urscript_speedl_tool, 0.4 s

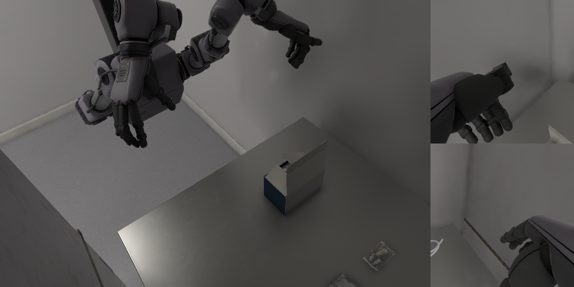R -182 446 490, 26 96 -14, -48 0 -88, 96, tips 15 -12 123, 26 105 124, 5 106 125, -16 106 122, -40 102 103. L 144 470 688, 8 96 -28, -96 0 -27, 0, tips 55 -91 68, 21 -47 122, 5 -49 120, -11 -47 116, -29 -49 106. Camera 1753, -9 73 68, 99 12 0

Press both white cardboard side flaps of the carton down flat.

speedl(in_tool([0.012, 0.001, -0.038, 0.00, 0.00, 0.00]), a=5) # right
rq_move(0) # right
set_thumb([0.000, 0.000, 0.000]) # right
set_index([0.000, 0.000, 0.000]) # right
set_middle([0.000, 0.000, 0.000]) # right
set_ring([0.000, 0.000, 0.000]) # right
set_little([0.000, 0.000, 0.000]) # right
speedl(in_tool([0.011, 0.000, -0.037, 0.00, 0.00, 0.00]), a=5) # left
rq_move(255) # left
set_thumb([0.000, 0.000, 0.000]) # left
set_index([0.000, 0.000, 0.000]) # left
set_middle([0.000, 0.000, 0.000]) # left
set_ring([0.000, 0.000, 0.000]) # left
set_little([0.000, 0.000, 0.000]) # left
